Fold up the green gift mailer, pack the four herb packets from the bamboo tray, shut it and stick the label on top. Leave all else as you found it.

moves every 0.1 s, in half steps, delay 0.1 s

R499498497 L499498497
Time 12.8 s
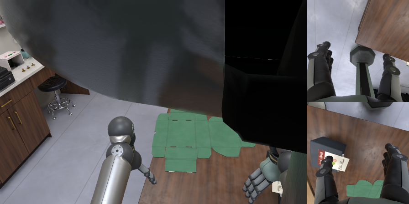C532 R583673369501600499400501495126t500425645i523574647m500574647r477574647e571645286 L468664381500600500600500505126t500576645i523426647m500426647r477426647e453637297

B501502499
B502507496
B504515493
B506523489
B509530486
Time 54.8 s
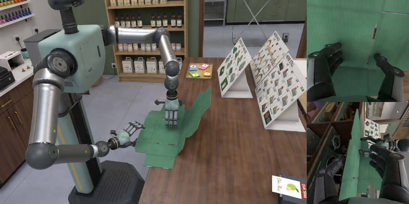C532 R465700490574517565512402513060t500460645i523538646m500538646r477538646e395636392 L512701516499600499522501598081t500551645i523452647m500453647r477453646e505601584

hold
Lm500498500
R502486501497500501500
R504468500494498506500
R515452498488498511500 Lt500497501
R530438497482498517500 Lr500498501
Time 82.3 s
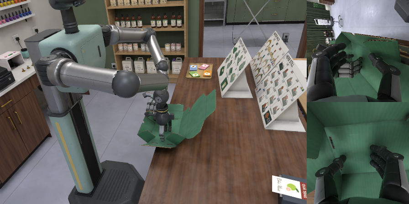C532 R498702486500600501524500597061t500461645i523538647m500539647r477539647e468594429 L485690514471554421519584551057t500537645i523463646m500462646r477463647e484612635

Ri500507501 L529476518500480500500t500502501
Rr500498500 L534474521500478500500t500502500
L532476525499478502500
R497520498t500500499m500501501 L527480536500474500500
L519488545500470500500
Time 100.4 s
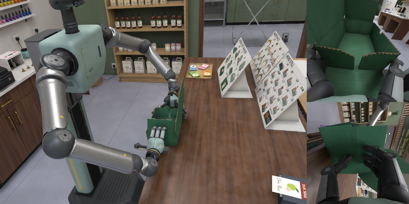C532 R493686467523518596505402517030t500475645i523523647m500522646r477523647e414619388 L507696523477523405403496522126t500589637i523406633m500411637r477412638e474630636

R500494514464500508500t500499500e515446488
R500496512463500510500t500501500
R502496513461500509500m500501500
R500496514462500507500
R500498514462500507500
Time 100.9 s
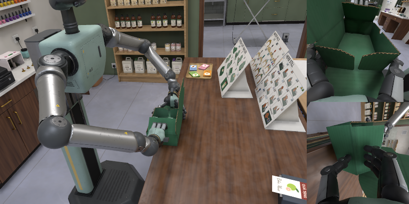C532 R494686469520550584512413548031t500474645i523522646m500523646r477523647e417607386 L507696523477523405403497522126t500589637i523406633m500411637r477412638e474631636

R500500512463500510500
R500500512461500509500
R500502512461500509500i500501501
R502502513462500507500
R502504513462500507500
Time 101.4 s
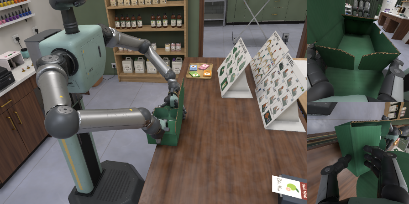C532 R494687472515577563518436574031t500475645i523522646m500523646r477523647e426599388 L507696523477523405403497523126t500589637i523406633m500411637r477412638e474631636

R501510510464500508500
R499514509464500508500t500501499i500501501e567478537
R499518509465500507500e566478541
R499518509467502508500e572480547
R500518507467502508500
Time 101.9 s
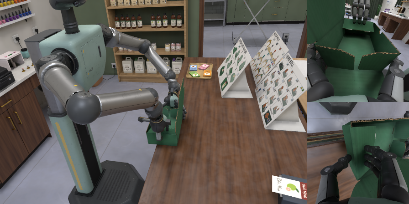C532 R495690473508593536522463590031t500475645i523524647m500523646r477523647e442593398 L507696523477523405403497523126t500589637i523406633m500411637r477412638e474630636

R500522507467500508500
R500532507466500509500i500499500
R499536506467500508500t500501500m500499500
R499536506467500508500i500499499
R497530505472502506500
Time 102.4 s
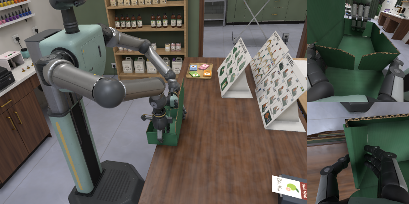C532 R495698474501600506523494597032t500474645i523524647m500524646r477524647e459592415 L507696523477523405403496523126t500589637i523406633m500411637r477412638e474630636

Ri500499499
Ri500499500m500499501r500499500
Rt500503500
Rr500498499
R498502499t500510497i500495498m500494498r500494498
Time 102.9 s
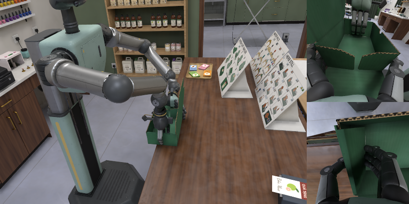C532 R495700474500600500524500597032t500474645i523523647m500523647r477524647e462593419 L507696523477523405403496522126t500589637i523406633m500411637r477412638e474630636

R496502495t500521492i500489497m500489496r500489497
R495500492t500530486i500484495m500484494r500484495
R497498493i500487496
R498498492t500526488i500487496m500486496r500486496
R496498491i500487496m500486496r500486496
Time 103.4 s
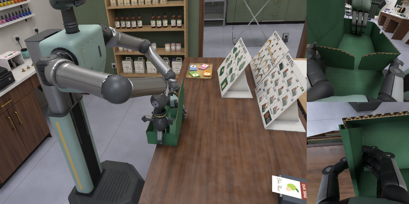C532 R494700472500600500524500597015t500484642i523516644m500516645r477516645e461593418 L507696523477523405403496523126t500589637i523406633m500411637r477412638e474630636

R497498493
Rt500521490i500489497m500489497r500489497
Rm500490497r500490497
Ri500490497m500489496r500489496
Rt500519491
Rm500489496r500489496
hold
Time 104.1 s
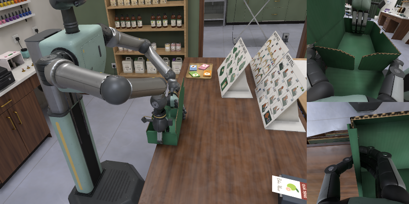C532 R494700471500600500524500597004t500489642i523510645m500510645r477511645e461593417 L507696523477523405403496523126t500589636i523406633m500411637r477412638e474630636

Rt500520490i500489496m500488496r500488496
hold
Rt500516493i500491497m500491497r500491497
R497504501t500511496i500495498m500494498r500494498
R497508501t500508497i500497499m500496498r500496498
R498508499t500506498i500498499m500497499r500497499
R498508499t500504499i500499500m500498499r500498499
R498508499t500503500
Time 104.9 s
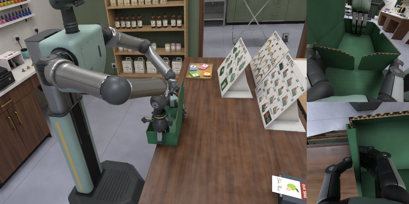C532 R494701472500600500524500597005t500488643i523511645m500511645r477511645e461593417 L507696523477523405403497523126t500589636i523406633m500411637r477412638e474630636

Rt500502500i500499500m500499500r500499500
R498506499
Rt500504499m500498500
Rr500498500
Rt500503499
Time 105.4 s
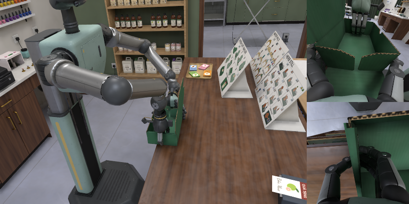C532 R494702472500600500524500597006t500487644i523511645m500511645r477511646e461594417 L507696523477523405403497523126t500589637i523406633m500411637r477412638e474630636

hold
hold
Rt500502500m500499500r500499500 L503496521t500499500m500501500
R497500498t500501500i500499500m500499500r500500499 L508490547t500499500m500501500r500501500
Rt500499500i500501500m500501500r500501500 L514484565t500502499m500498499r500498499
R497494498 L516480573t500507495i500495497m500495496r500494495
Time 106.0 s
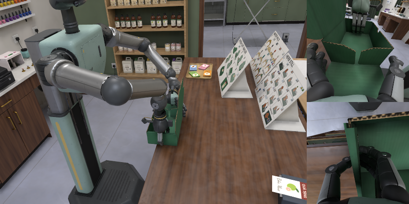C532 R494702472500600500524500597007t500486644i523511645m500511646r477512646e461594417 L509694532477523405403497522126t500588637i523406633m500412637r477413638e472627640

R496478500500498500500t500499500i500502500m500502500r500501500 L518478577t500508494i500494496m500494496r500493495
R497456501t500499500i500502500r500502500 L514478572t500506495i500495497
R497440501t500496500i500504500m500504500r500504500 L507486542t500503497i500499499
R496432500e494456494 L502494513i500501501
R499430502i500503500m500504500r500504500e499438506 L498498499
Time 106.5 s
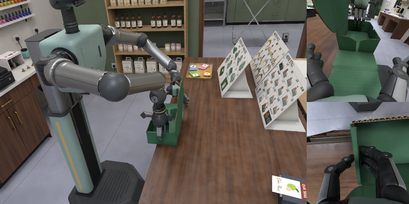C532 R494690472500600500523500597014t500483644i523515645m500515646r477515646e459586416 L512691546477523405403497522126t500595631i523402631m500407634r477406634e470622645

R500436504t500498500i500503500m500503500e500438512 Li500502502
R498462503t500498501i500503501m500503501r500503501e501468510 Li500503502
Re501494503 Li500503502
R497498498500500500500
Rt500499500m500501500 Li500501500
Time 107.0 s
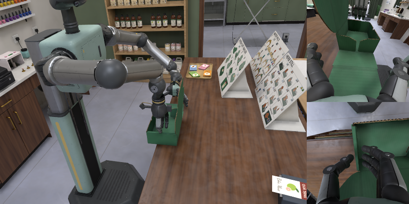C532 R494681473500600500523500597021t500480645i523518646m500518647r477518647e459578417 L512691546477523405403496523126t500595631i523405634m500407634r477406634e470622645

hold
hold
R497498501i500501500 L496498500
R497498501
hold
hold
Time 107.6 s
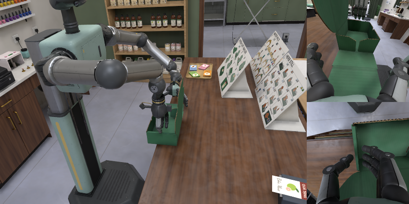C532 R494681473500600500523500597022t500480645i523519646m500519647r477518647e459578417 L512691546477523405403496523126t500595631i523406634m500407634r477406634e470622645

R514498542 L499494502500506486500t500498502i500503502m500504503r500504503
R530504580 L501492506499512471500t500494505i500507505m500508506r500507506
R536538574 L505492508501514465500t500491507i500510507m500511507r500511507
R530572547 L503492507501514465500t500489509i500510507m500511508r500511507
R517584518e522552537 L501490503501514465500t500488508i500510507m500511507r500511507
